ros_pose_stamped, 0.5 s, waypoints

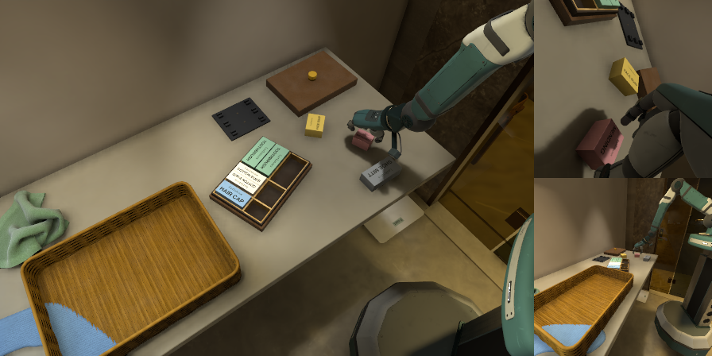R 521 -269 865, -3 -35 -94, 100 -8 0, 42, tips 15 8 125, 15 86 126, 6 44 75. Base. Camera 433 478 1704, 26 -48 -84, -88 -48 0
pose: {position: {x: 0.5210, y: -0.2692, z: 0.8652}, orientation: {x: 0.723, y: 0.667, z: -0.132, w: 0.122}}
gripper: {position: 0.0417}
thumb: {thumb_x: 0.0150, thumb_y: 0.0079, thumb_z: 0.1248}
index: {index_x: 0.0154, index_y: 0.0857, index_z: 0.1259}
middle: {middle_x: 0.0062, middle_y: 0.0436, middle_z: 0.0745}
base: {forward: 0.0000, left: 0.0000, turn_left: 0.000}

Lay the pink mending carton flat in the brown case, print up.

pose: {position: {x: 0.5212, y: -0.2697, z: 0.8531}, orientation: {x: 0.723, y: 0.667, z: -0.131, w: 0.122}}
gripper: {position: 0.0418}
thumb: {thumb_x: 0.0150, thumb_y: 0.0076, thumb_z: 0.1248}
index: {index_x: 0.0153, index_y: 0.0859, index_z: 0.1258}
middle: {middle_x: 0.0062, middle_y: 0.0436, middle_z: 0.0747}
base: {forward: 0.0001, left: 0.0000, turn_left: 0.000}
